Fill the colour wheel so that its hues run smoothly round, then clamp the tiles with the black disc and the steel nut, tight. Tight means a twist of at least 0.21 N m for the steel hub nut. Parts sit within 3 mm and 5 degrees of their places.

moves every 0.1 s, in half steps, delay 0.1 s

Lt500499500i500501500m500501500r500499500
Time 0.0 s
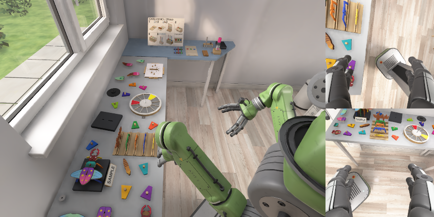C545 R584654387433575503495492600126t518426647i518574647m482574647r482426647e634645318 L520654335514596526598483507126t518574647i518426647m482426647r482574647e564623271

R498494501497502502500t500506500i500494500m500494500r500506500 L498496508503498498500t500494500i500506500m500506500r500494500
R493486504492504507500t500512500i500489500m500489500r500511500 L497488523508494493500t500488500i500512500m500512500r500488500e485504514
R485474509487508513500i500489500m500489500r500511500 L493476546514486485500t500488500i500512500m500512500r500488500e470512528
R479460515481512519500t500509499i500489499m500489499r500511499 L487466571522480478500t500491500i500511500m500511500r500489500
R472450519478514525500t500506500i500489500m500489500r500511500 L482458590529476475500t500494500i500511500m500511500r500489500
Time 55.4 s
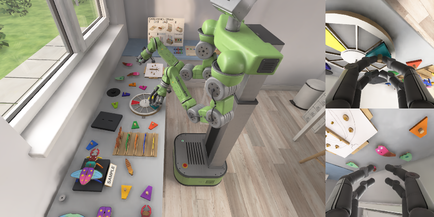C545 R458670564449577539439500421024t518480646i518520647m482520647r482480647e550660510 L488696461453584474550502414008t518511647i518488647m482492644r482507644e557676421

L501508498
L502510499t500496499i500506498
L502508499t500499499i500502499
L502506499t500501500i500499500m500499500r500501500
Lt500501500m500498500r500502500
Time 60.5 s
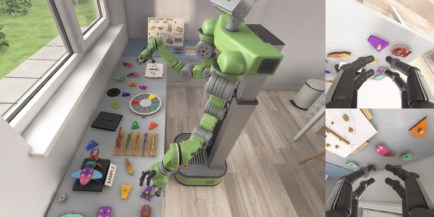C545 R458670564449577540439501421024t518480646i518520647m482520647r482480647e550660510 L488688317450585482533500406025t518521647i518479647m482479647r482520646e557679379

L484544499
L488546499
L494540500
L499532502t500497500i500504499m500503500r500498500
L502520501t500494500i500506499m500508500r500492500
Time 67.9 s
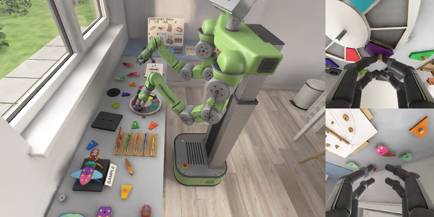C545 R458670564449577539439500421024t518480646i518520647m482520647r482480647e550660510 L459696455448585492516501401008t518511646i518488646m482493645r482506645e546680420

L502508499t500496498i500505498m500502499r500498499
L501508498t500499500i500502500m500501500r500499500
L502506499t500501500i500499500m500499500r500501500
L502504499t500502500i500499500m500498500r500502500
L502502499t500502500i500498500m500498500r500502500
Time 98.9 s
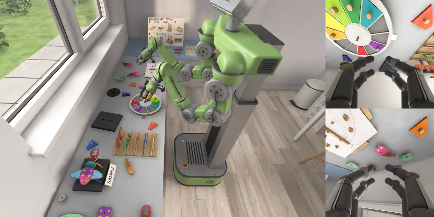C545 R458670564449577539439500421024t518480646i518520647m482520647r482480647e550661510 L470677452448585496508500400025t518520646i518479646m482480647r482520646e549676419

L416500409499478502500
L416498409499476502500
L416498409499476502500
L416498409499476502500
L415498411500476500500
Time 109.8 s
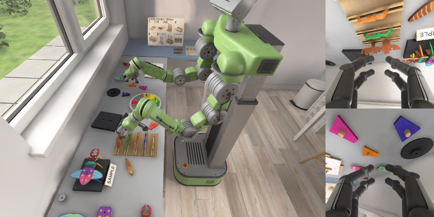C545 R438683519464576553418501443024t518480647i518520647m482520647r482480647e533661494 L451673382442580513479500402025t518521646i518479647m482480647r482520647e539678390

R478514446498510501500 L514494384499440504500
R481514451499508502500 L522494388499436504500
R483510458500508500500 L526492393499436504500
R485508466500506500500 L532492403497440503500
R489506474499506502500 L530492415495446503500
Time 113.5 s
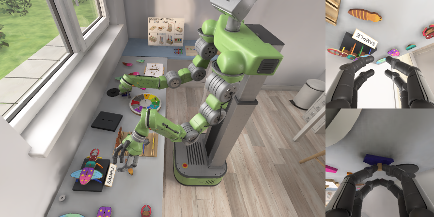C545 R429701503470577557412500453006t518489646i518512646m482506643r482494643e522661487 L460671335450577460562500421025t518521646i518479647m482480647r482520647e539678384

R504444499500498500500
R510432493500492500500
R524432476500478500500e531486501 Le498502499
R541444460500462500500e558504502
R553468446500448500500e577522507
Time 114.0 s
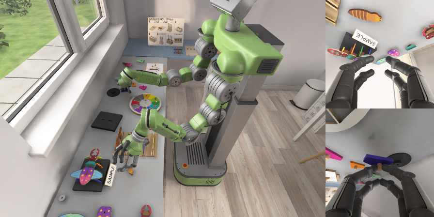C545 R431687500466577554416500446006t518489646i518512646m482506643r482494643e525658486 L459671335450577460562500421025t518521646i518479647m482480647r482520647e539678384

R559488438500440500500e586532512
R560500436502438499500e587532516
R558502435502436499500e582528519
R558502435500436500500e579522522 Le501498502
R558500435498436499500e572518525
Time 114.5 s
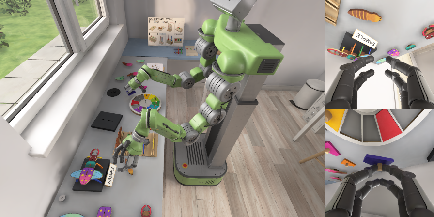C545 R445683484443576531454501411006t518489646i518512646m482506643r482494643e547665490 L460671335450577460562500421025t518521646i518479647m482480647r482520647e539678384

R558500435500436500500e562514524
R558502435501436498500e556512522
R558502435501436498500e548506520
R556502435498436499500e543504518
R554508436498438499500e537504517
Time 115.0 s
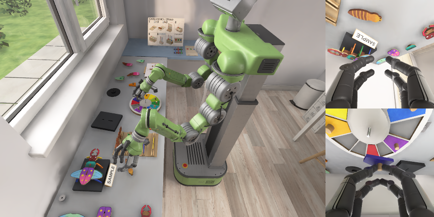C545 R459683465436577495510502400006t518489646i518512646m482506643r482494643e564668496 L460671335450577460562500421025t518521646i518479647m482480647r482520647e539678384

R550520441500444500500
R537538458500458500500
R522552475498474499500
R511548491498488499500
R505536497
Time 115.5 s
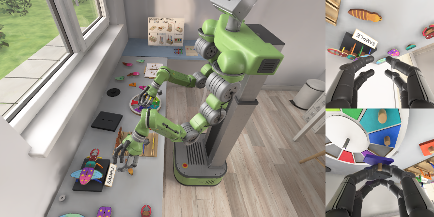C545 R470690452444577469549502413006t518489646i518512646m482506643r482494643e571670499 L460671335450577460562500421025t518521646i518479647m482480647r482520647e539678384

R504520501
hold
hold
hold
R499502502
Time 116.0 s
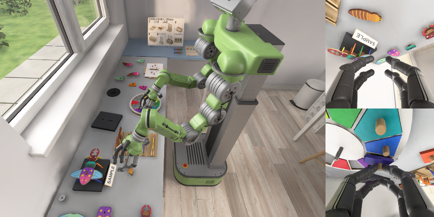C545 R471695451444577468551501414006t518489646i518512646m482506643r482494643e573672500 L460671335450577460562500421025t518521646i518479647m482480647r482520647e539678384

R499502502501498498500
R502504501
R502504501
R502506501
R502508501t500510496i500486494m500491496r500509496
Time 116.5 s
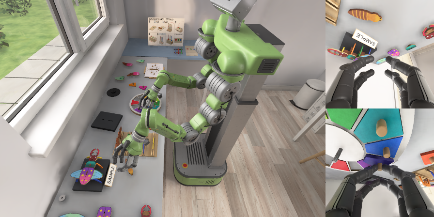C545 R470697451445577468552501414006t518489646i518512646m482506643r482494643e573672500 L460671335450577460562500421025t518521646i518479647m482480647r482520647e539678384

R502508501t500503499i500495499m500497499r500503499
R502506501t500499500i500501500m500501500r500499500
R501504502t500499500i500501500m500501500r500499500
Rt500498500i500502500m500502500r500498500
Rt500498500i500502500m500502500r500498500
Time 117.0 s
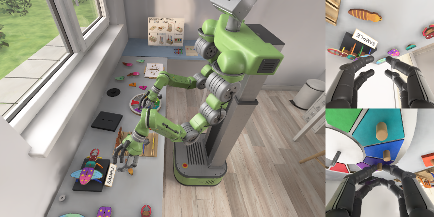C545 R470698451445577468552501414010t518487646i518514646m482508644r482492644e573673500 L460671335450577460562500421025t518521646i518479647m482480647r482520647e539678384

Rt500495500i500505500m500506501r500494501
Ri500506500m500508501r500492501
Rt500495500i500507500m500508502r500492502
R502498501i500507501m500506502r500494502
R502482501t500496500i500506501
R503464497500504500500t500496501i500507502m500504501r500496501
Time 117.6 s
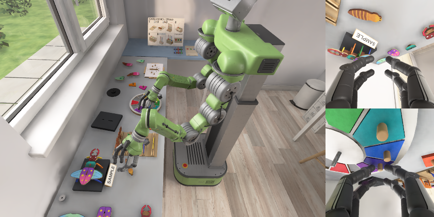C545 R471698451445577468552501414021t518482646i518519646m482516646r482484646e573673500 L460671335450577460562500421025t518521646i518479647m482480647r482520647e539678384

R512452480501518498500t500498500i500501500
R526452462501536496500i500498500
R537466444502552492500t500501500
R542486433503562490500
R543496429500566492500
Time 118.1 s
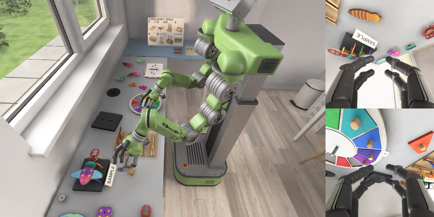C545 R475689445442579482531501405026t518479646i518522647m482520647r482480647e569670497 L460671335450577460562500421025t518521646i518479647m482480647r482520647e539678384

R543496431500566492500e458468430 Le500502500
R541496435498562491500
R537496442498558493500
R529498458497544495500
R520498474497528495500
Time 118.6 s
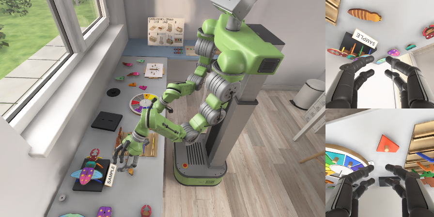C545 R486688428447583515474500403025t518480647i518521646m482520647r482480647e558662479 L460671335450577460562500421025t518521646i518479647m482480647r482520647e539678384

R512500489499514498500
hold
hold
hold
R498514501
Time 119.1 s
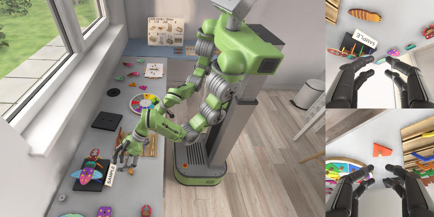C545 R488688424451584521461500408025t518480647i518521646m482520647r482480647e556660474 L460671335450577460562500421025t518521646i518479647m482480647r482520647e539678384

R493532502
R493544502499500498500
R495544503
R499540502
R501534502t500503500i500498500m500497500r500503500
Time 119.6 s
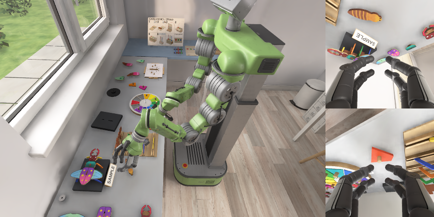C545 R487696424452585521461500408025t518480647i518521646m482520647r482480647e556663474 L460671335450577460562500421025t518521646i518479647m482480647r482520647e539678384

R502520501t500508500i500492500m500495500r500505500
Rt500505500i500490500m500495500r500505500
R501500502t500505500i500495500m500495500r500505500
R501500502t500504500i500495500m500495500r500505500
Rt500501500i500499500m500499500r500501500
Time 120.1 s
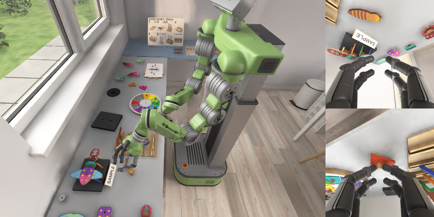C545 R487701424452585520461500408011t518486647i518513647m482515647r482485647e556666475 L460671335450577460562500421025t518521646i518479647m482480647r482520647e539678384

Rt500505498i500491497m500492497r500508497
Rt500510495i500484492m500486493r500514493
Rt500513494i500480490m500482491r500518491
Rm500487494r500513494
Rt500514494i500481492m500488495r500512495
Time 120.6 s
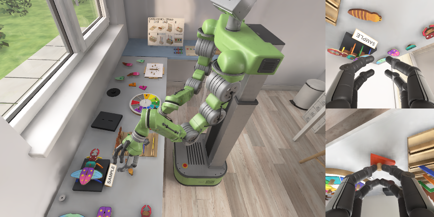C545 R487701424452585520461500408006t518488646i518511646m482506643r482494643e556666475 L460671335450577460562500421025t518521646i518479647m482480647r482520647e539678384

R501496502
R501484502
R501466502
R501446504500496500500
R497432510500492500500
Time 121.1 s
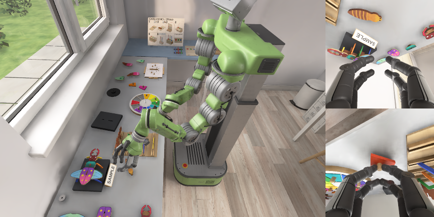C545 R487698424452585520461500408006t518489646i518511646m482506644r482494644e556665475 L460671335450577460562500421025t518521646i518479647m482480647r482520647e539678384

R487432530500478500500
R475442551502464501500t500512495m500489495r500511495
R466466569502450501500
R461486578500442500500
R460496582500440500500
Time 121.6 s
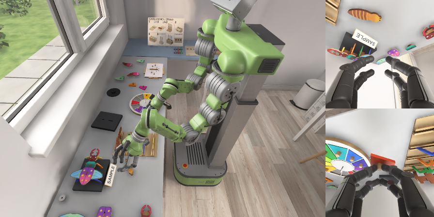C545 R482684433448585508486500401006t518488646i518511646m482506644r482494644e558662483 L460671335450577460562500421025t518521646i518479647m482480647r482520647e539678384

R457498584502438501500t500512495i500483492m500490495r500510495
R458498582501438502500
R458500582501438502500m500491496r500509496
R458500582502438501500t500511495i500484493e479506515
R456500581502438501500e459500511
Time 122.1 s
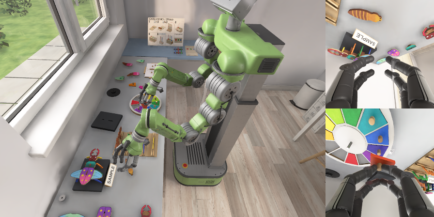C545 R470683454452585479541501409006t518488646i518511646m482506644r482494644e563666495 L460671335450577460562500421025t518521646i518479647m482480647r482520647e539678384

R454500581502438501500
R454500581502438501500
R457508577501440502500e424486524 Le503496503
R463518571501446502500
R475536551501462502500
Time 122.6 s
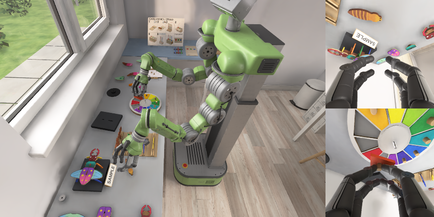C545 R459684474470585457583501444006t518488646i518511646m482506644r482494644e548663500 L460671335450577460562500421025t518521646i518479647m482480647r482520647e539678384

R487548530502478501500e475510514
R497546512502490501500e488530505 Le502498501
R499534502e493534502 Le502494501
R502518501
hold
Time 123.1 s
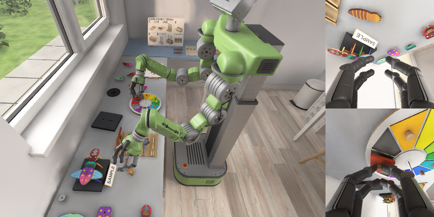C545 R455695481479585452592502462006t518488646i518511646m482506644r482494644e541667503 L460671335450577460562500421025t518521646i518479647m482480647r482520647e540677384

hold
hold
R500500500498500499500
R499502502
R499504502498500501500
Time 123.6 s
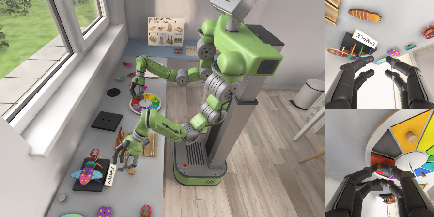C545 R455696481479585452592501462006t518488646i518511646m482506644r482494644e541668503 L460671335450577460562500421025t518521646i518479647m482480647r482520647e540678384

R501504502
R502506501
R502508501t500509496i500488495m500493497r500507497
R502508501t500503499i500496499m500498499r500502499
R502506501t500499500i500501500m500501500r500499500
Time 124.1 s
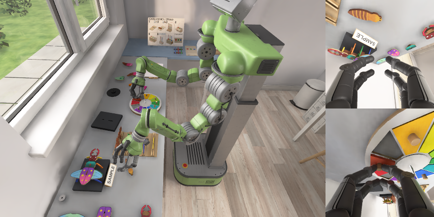C545 R455698481478585451592502462007t518488646i518511646m482506644r482494644e541669503 L460671335450577460562500421025t518521646i518479647m482480647r482520647e540678384

Rt500499500i500501500m500501500r500499500e491514502
R502502501t500498500i500502500m500502500r500498500
Rt500498500i500502500m500502500r500498500
Rt500495500i500506500m500506501r500494501
Ri500508500m500508501r500492501
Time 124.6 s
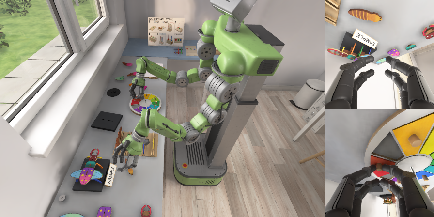C545 R455698481478585451592502462012t518485647i518513646m482509644r482491644e541671503 L460671335450577460562500421025t518521646i518479647m482480647r482520647e540678384

Ri500508500m500508502r500492502
R502498501t500498500i500507501
R502486501i500506501m500504501r500496501
R501470502t500498500i500506501m500504501r500496501
R503452518i500501500
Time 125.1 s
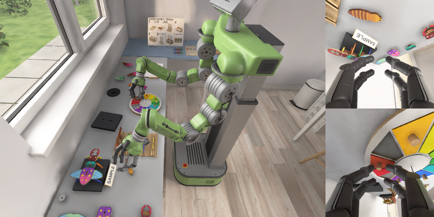C545 R455697481478585451592502462025t518481647i518522647m482517646r482483646e540671503 L460671335450577460562500421025t518521646i518479647m482480647r482520647e540678384

R508444538i500499500
R514460568501502498500i500497500
R518482597
R523496610499502498500
R522500612
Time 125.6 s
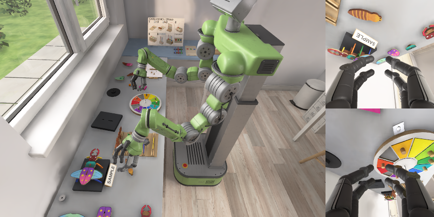C545 R457688497478585452592501461025t518480647i518521647m482520647r482480647e539666507 L460671335450577460562500421025t518521646i518479647m482480647r482520647e540678384

R520500604501502498500
R518500590501504498500
R514498566
R509500542
R505500520
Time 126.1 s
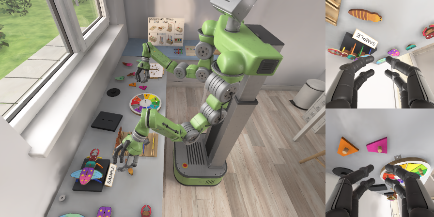C545 R462688520478584451591500459025t518480647i518520647m482520647r482480647e540661516 L460671335450577460562500421025t518521646i518479647m482480647r482520647e540678384

hold
hold
hold
hold
R502498501
R504506499
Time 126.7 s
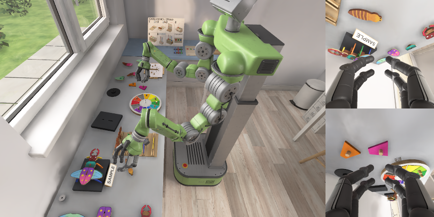C545 R462688522478585452591500459025t518480647i518520647m482520647r482480647e539661517 L460671335450577460562500421025t518521646i518479647m482480647r482520647e540678384

R506522500
R507538498
R507546498
R504544499
R504538501
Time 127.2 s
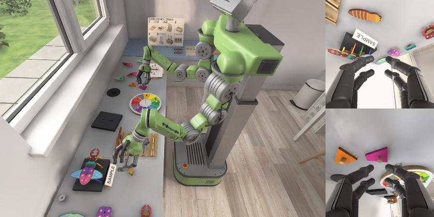C545 R463696521478585452591499459025t518480647i518520647m482520647r482480647e541664516 L460671335450577460562500421025t518521646i518479647m482480647r482520647e540678384

R502526501t500506500i500495500m500494500r500506500
R502512499t500510500
R502504501t500505500i500495500
Rt500505500i500495500m500494500r500506500
Ri500495500
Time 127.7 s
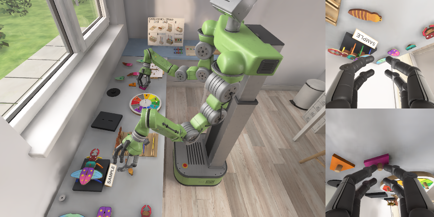C545 R463701521478585452591500459013t518487647i518516647m482514647r482486647e542667515 L460671335450577460562500421025t518521646i518479647m482480647r482520647e540678384

Rt500502499i500497499m500497499r500503499
Rt500506498i500492497m500492497r500508497
Rt500507497i500491496m500491496r500509496
Rr500507497
Rt500507498i500491497r500505498
